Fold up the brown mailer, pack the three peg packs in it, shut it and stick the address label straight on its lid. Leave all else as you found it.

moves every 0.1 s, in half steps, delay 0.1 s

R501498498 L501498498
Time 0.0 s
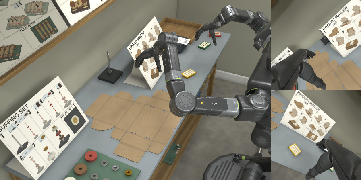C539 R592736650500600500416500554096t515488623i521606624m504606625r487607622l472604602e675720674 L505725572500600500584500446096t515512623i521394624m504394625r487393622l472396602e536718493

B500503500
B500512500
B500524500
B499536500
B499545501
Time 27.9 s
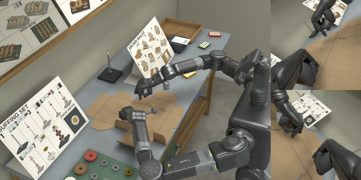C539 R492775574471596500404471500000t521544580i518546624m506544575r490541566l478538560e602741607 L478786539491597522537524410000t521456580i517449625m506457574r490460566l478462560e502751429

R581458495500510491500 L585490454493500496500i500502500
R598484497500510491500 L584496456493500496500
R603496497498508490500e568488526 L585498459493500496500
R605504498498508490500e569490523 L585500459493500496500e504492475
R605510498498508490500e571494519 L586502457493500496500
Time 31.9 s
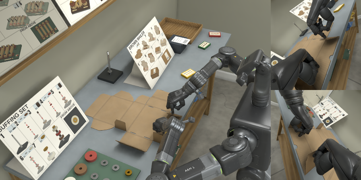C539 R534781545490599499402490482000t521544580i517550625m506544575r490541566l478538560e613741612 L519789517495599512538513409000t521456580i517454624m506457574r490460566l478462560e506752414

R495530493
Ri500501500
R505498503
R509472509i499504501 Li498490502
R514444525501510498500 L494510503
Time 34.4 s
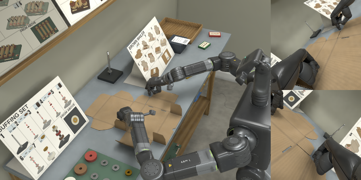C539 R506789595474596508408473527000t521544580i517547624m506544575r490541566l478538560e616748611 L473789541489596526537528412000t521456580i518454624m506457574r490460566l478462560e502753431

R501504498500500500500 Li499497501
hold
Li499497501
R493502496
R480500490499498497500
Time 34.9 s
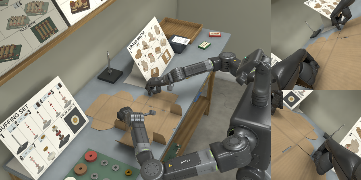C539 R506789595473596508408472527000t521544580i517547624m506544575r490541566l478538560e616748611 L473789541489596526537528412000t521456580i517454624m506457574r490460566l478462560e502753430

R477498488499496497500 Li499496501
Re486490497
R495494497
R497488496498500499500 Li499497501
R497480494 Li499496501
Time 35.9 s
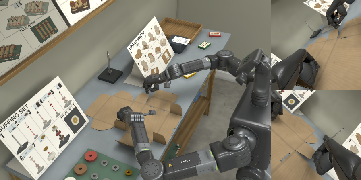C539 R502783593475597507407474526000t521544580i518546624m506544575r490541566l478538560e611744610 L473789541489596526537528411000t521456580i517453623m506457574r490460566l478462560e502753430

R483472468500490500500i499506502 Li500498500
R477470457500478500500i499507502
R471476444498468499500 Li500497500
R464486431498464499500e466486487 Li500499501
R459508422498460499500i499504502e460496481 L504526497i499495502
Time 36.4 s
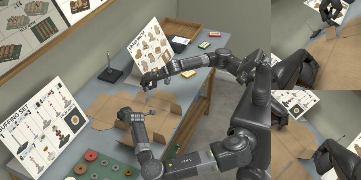C539 R498774586474596505405473515000t521544580i518546623m506544575r490541566l478538560e607740609 L473789541489596526537528411000t521456580i517453623m506457574r490460566l478462560e502753431

R457538426499456497500i499508502e457512478 Li499497501
R464562443499462497500i500501500e463526476 Li500501500
R474578464501472498500i500502501e473534479 Li501505498
R483560473500482500500i501495499 Li501506498
R492546485500492500500i501494498 Li501504498
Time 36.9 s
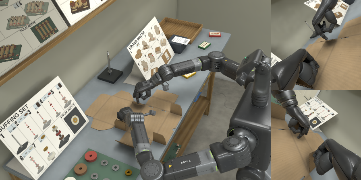C539 R489782569474596495405474482000t521544580i517550625m506544575r490541566l478538560e597743604 L473789541489596526537529412000t521456580i518454624m506457574r490460566l478462560e502753430

R497528492i501493497
R502514496i500497499 Li501504498
R506498501i500498499 Li500504499
R509472509i500497499 Li501506498
R514444525500510500500i501495498 L512510495494502499500i501506497
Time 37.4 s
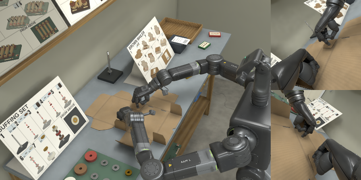C539 R488787567474596494406473479000t521544580i517547624m506544575r490541566l478538560e596746602 L473789542489596526537529412000t521456580i518455623m506457574r490460566l478462560e502753431

R523432542500528500500i501496498 L523480494494508499500
R534432543500532500500i500502501e529460522 L546462499496512498500
R537422533500524500500i499505502 L571458506500512500500i499497502
R548432529500516500500i499506503 L589478506500512500500i499493504e499492497
R565460540500514500500 L592494505500512500500i499493503
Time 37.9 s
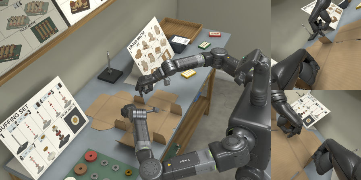C539 R494771576473596499404473497000t521544580i518545623m506544575r490541566l478538560e603737608 L482784542492597525531526409000t521456580i519459621m506457574r490460566l478462560e502751430

R579486552501512498500i500501500 L585510506500512500500
R584498555499512497500 L575530508498512499500
R584504555498512499500 L554540505498510499500
R583510552500512500500i500499500e587500519 L526544502
R580520551501512498500i500498500 L507532499
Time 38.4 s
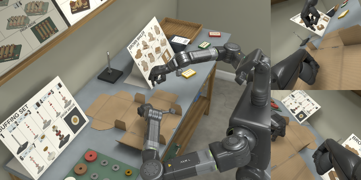C539 R513766589474596502404473509000t521544580i518547624m506544575r490541566l478538560e623736615 L502788544494597525521526406000t521456580i518454624m506457574r490460566l478462560e503754430

R573532550500512500500 L502526496i499498501
R567550549500512500500i500501500
R559562542498512499500 L501526498496500498500i500498501
R547570531499512497500 Li499497501
R526566516501510498500 Li499496501
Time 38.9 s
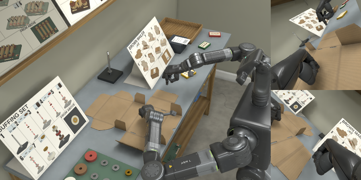C539 R533776602474596505406473519000t521544580i518546624m506544575r490541566l478538560e644739616 L502789544494596527521528406000t521456580i518454624m506457574r490460566l478462560e503755430

R507556504500508500500
R500546500500506500500i499502501
R498530499
hold
R498502499 Li499495502
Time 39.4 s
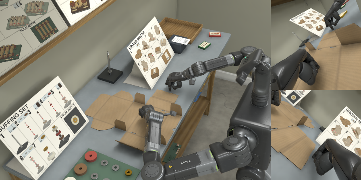C539 R536790604474596507407473525000t521544580i517546624m506544575r490541566l478538560e647744616 L502789544494596527521528406000t521456580i518455624m506457574r490460566l478462560e503755430

Ri500502501
hold
R495502493i500503501 Li499495502
R490500484e486496502 Li499494502
R489498483i499502501
R492498489
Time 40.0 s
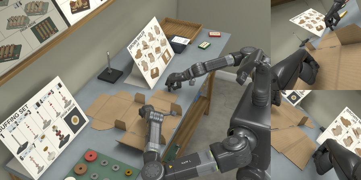C539 R535789602474596507407473525000t521544580i517549625m506544575r490541566l478538560e646744616 L502789544494596527521528406000t521456580i517454624m506457574r490460566l478462560e503755430

R497494496500502500500 Li499494502
R497488496i500501500 Li499493502
R496480495i500501500
R495472493
R494470490 Li499492502
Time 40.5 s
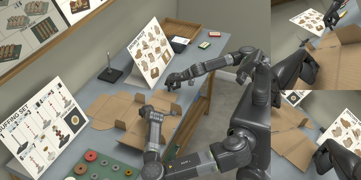C539 R535787601474596508407473526000t521544580i517547624m506544575r490541566l478538560e644743616 L502789544494596527521528406000t521456580i517454624m506457574r490460566l478462560e503755430

R492470485i499503501
R490470481
R486474475
R481474467i500502501 Li498491503
R476470456
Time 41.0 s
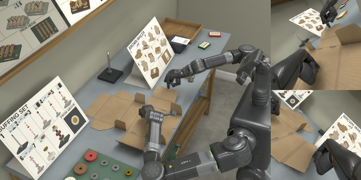C539 R533780599475596508407473527000t521544580i517548625m506544575r490541566l478538560e642741616 L502789544494596527521528406000t521456580i518454624m506457574r490460566l478462560e503755430

R469474439 Li498490503
R461484423i500502501e434496497 Li498490503
R457506419e425502492 Li498490503
R458534424i500501500
R474526450
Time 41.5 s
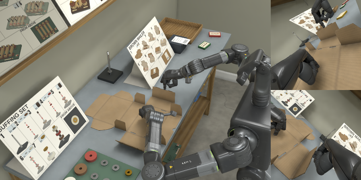C539 R526771584473596508408472526000t521544580i517548625m506544575r490541566l478538560e629739616 L502789543494596527521528406000t521456580i517452625m506457574r490460566l478462560e503755430

R499490488i499502501
R517450515499500497500i499500500
R521428520
R516440513i500499500
R506470505
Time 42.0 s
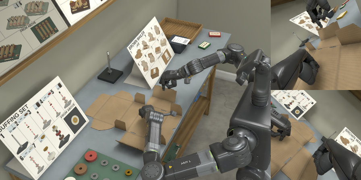C539 R526765580474596507407473526000t521544580i517549625m506544575r490541566l478538560e625737615 L502789543494596527521528406000t521456580i517453624m506457574r490460566l478462560e503755430

hold
hold
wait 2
R498502504
R497504505
hold
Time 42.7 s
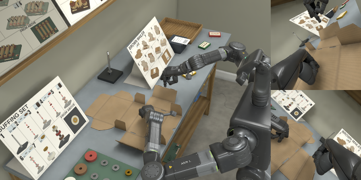C539 R527762580475596507407474526000t521544580i517547624m506544575r490541566l478538560e626735615 L502789543494596527521528406000t521456580i517453624m506457574r490460566l478462560e503755430

hold
Li498490502
hold
R503502515497500501500
R517506549491500504500e554504508 Li498489503
R528514580487500507500e584506508 Li498488503
R532522589485500508500e589510503 Li498489503
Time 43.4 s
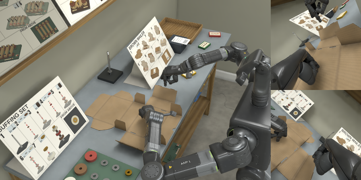C539 R528762585474596505407473526000t521544580i517547624m506544575r490541566l478538560e631736616 L502789543494596527521528406000t521456580i517453624m506457574r490460566l478462560e503755430

R527536577485500508500e575514499 L499526502
R517564549485500508500e558524497
R504584518485500508500e530528495
R494592495485500508500
R486582479485500508500
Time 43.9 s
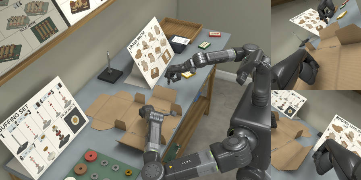C539 R534775600467594492409471530000t521544580i517547624m506544575r490541566l478538560e648740616 L502789543494596527521528406000t521456580i517452624m506457574r490460566l478462560e503755430

R481560467487500507500
R478538464490500506500
R480524465493500505500
R485514476495500502500 Li498490503
R492506489
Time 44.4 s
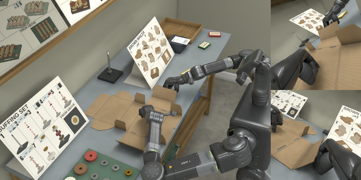C539 R529789591461590482411469533000t521544580i517547624m506544575r490541566l478538560e645749615 L502789543494596527521528406000t521456580i517452624m506457574r490460566l478462560e503755430

R495504493 Li499491502
R489502483
R485502476
R489502483500500500500
R495498493i500502501 Li498490503
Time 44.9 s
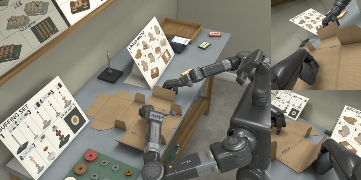C539 R527790587461590481411469534000t521544580i517547624m506544575r490541566l478538560e642751615 L502789544494596527521528406000t521456580i517452624m506457574r490460566l478462560e503755430

R497490496 Li498491503
R496478495
R495470493 Li498492503
R492466489
R490464486 Li499492503
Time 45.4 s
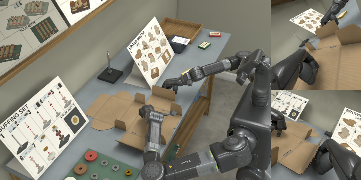C539 R527786586461590481411469534000t521544580i517548625m506544575r490541566l478538560e641750615 L502789544494596527521528406000t521456580i517452624m506457574r490460566l478462560e503755430

R488464480 Li499493502
R485466476i499501500e478486502 Li499492502
R484468471 Li498490502
R480472465i499500500 Li498489503
R486474475i500501500
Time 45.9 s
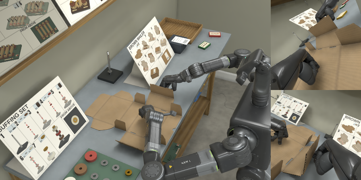C539 R524777582461590481411469534000t521544580i517547624m506544575r490541566l478538560e637747615 L502789544494596527521528406000t521456580i517454624m506457574r490460566l478462560e503755430

R503482511 Li498488503
R521480542i500499500
R523466551i500501501
R521450538503496499500
R518442518506486497500
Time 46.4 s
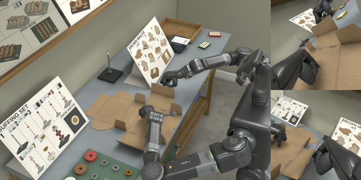C539 R526771585461590481411469534000t521544580i517548625m506544575r490541566l478538560e640743616 L502789543494596527521528406000t521456580i517453624m506457574r490460566l478462560e503755430

R517444498512476495500 Li498488503
R525460474519466494500
R532478456523458491500
R535492446523456490500e502478501
R533498445523456490500
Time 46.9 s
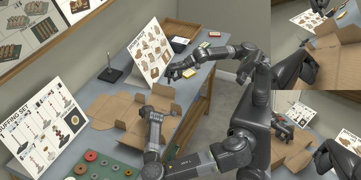C539 R533759583469594485405470507000t521544580i517548625m506544575r490541566l478538560e643737617 L502789543494596527521528406000t521456580i517452624m506457574r490460566l478462560e503755430

R534502443523456490500
R527502453520462492500
R513502475511478497500
R503502495
hold
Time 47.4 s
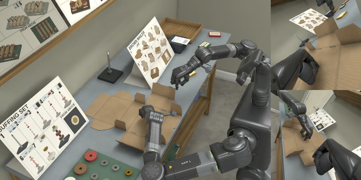C539 R541759570479598494407478471000t521544580i517548625m506544575r490541566l478538560e641733617 L502789543494596527521528406000t521456580i517452625m506457574r490460566l478462560e503755430

hold
Rt500500501i499501500
Rt499500513i498513503
Rt497486535i497534504
Rt495459542i497543502
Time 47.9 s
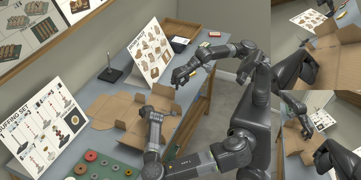C539 R542759570479598494407478470000t520544588i516554626m506544575r490541566l478538560e641734617 L502789543494596527521528406000t521456580i517452625m506457574r490460566l478462560e503755430

Rt496447528i499539498
Rt498461509i501528495l501501500
Rt499481498
Rt500493498
hold
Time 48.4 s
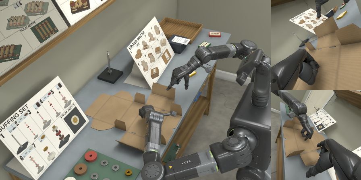C539 R542759570479598494407479470068t515491624i515604624m506544575r490541566l479539560e641734617 L502789543494596527521528406000t521456580i517452625m506457574r490460566l478462560e503755430

R499502497502496501500t500505501i500496501
R502510474511482508500t500512501i500490502
R505520451521468516500t500515501i500489501
R507524443526460520500t500511500i500487500
R507526443526458520500t499510500i499489500
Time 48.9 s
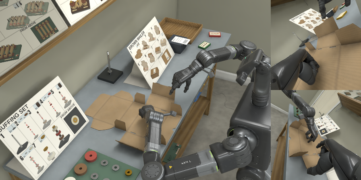C539 R542762564472596500415476454051t516502625i515594626m506544575r490541566l479539560e641735617 L502789543494596527521528406000t521456580i517452625m506457574r490460566l478462560e503755430

R507526443526458520500t499512500i499488500
R507522447522464518500t500512500i500488500
R504514471512478511500t500510500i500489500
R500506491504492505500t500508500i500488500
Rt500509500i500495500
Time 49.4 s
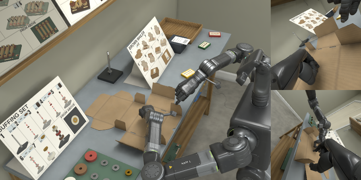C539 R544767552457590507436476427026t515518625i515575626m506544575r490541566l479539560e638738616 L502789543494596527521528406000t521456580i517452625m506457574r490460566l478462560e503755430

Rt500503500i500494500
Rt500504500i500496500
R495508504t500503499i500494499m500500499l500500499
R491530509t500501500i500498500m501500500e502506501
R486548513t500501500
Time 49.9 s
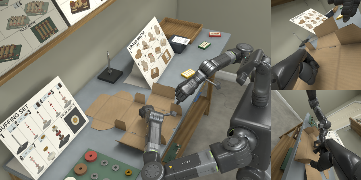C539 R543768552457590507436475427014t515526624i515567625m506543574r490541566l479539560e638739616 L502789543494596527521528406000t521456580i517452625m506457574r490460566l478462560e503755430

R486548513 Li498489503
R490536511
Rm499500500
hold
R499500502t500502500i500497500
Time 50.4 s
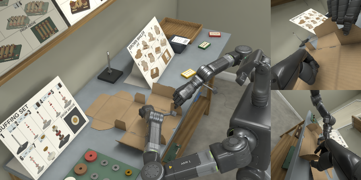C539 R541777554457590507436475427014t515526625i515567626m506543574r490541566l478539559e638742616 L502789543494596527521528406000t521456580i517452625m506457574r490460566l478462560e503755430

Rt500506500i500494500
Ri500494500
Rt500505500i501493500
Rt500505500i501493500
Rt500505500i501493500
Rt500505500i501493500
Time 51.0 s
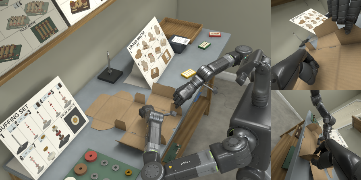C539 R542777554457590507436475427003t515533625i516559626m506543574r490541566l478539559e638742616 L502789543494596527521528406000t521456580i517452625m506457574r490460566l478462560e503755430

Rt500506500i501494499
Rt500506500i500496499
Rt500503499i500496499
Rt501509496i501490496m500500498r500500499l501500499
Rt502515494i503483493m501500497r500500497l501500497
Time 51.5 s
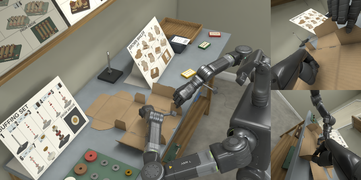C539 R542777554457590507436475427000t515538625i516553626m506543574r490541566l478539559e638742616 L502789543494596527521528406000t521456580i517452625m506457574r490460566l478462560e503755430

Rt502518493i503482492m501500497
Ri503483493m500500497r500500497l501500497
Rm500500497r500500497 Li499490502
Rm500500497l500500498
Rm500500497r500500497l500500498 Li499491502
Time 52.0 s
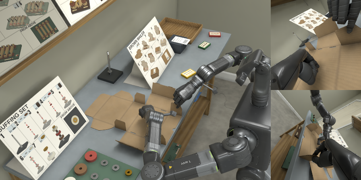C539 R541777554457590507436475427000t515539624i518551626m506543570r490540562l479539555e638742616 L502789543494596527521528406000t521456580i517452624m506457574r490460566l478462560e503755430

R490496506497498494500
R477488513490496488500m500500497r500501497l500501498 Li499493503
R465484520486494484500 Li499494502
R458486525483492480500t502517493m500500497r500501498l500501498 Li499496502
R450492530481490476500 Li499497501
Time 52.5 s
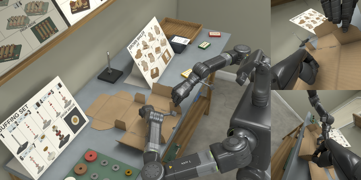C539 R538775556464593501436476427000t516539624i518551626m506544565r490541558l479540552e634740616 L502789543494596527521528406000t521456580i517451624m506457574r490460566l478462560e503755430

R447496533479490475500 Li500501500
R445504532477492475500m500501499r499501499l500501499
R442518533475492474500 Li501504499
R445530532475492474500e431520477 Li501505498
R451540529475492474500t501515494i501484493m500501500r500501500 Li501506498
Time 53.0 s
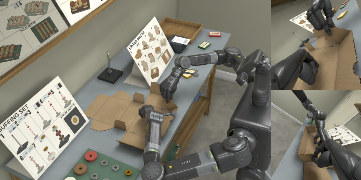C539 R527774562486597480437475426000t516539624i518551626m506544563r490542556l478542551e619743613 L502789544493596528521528406000t521456580i517448626m506457574r490460566l478462560e503756430

R467538519482496482500t500506498i500492497 Li501506498
R487526507493498492500t499499501i498499500m500499500r500499500 Li501507497
Rt499497501i496500500m500499500r500499500 Li501508497
Rt500497500i499500499
Rt500498499i499501499 Li502509496
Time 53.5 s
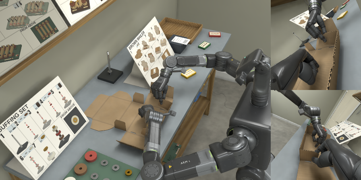C539 R520779565500594467437475427000t516537625i519554626m506544563r490542556l478542551e609746609 L502789544494596528521528406000t521456580i517450625m506457574r490460566l478462560e503755430

Rt500497500i499505500 Li502510496
Rt500491500i498518500m500499505r500500503l501498502 Li502511496
Rt499487500i497520498m500498507r500499503l501498505 Li502512495
Rt499492500i498512498m500500508r500499507l500499504 Li502511495
Rt500499500i499503499m500501505l500501504 Li502512494
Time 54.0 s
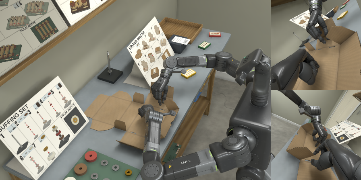C539 R520779565500595467437475427011t516527624i516565626m506543567r490541559l479540553e609746609 L502789544494596528521528406000t521456580i517452625m506457574r490460566l478462560e503755430

Rt500502500m500501504r500500504l500499504 Li503514494
Rr500500502l501499504
Rm500500502r500500502 Li503515494
Li503513494
R496470500509500505500r500500501
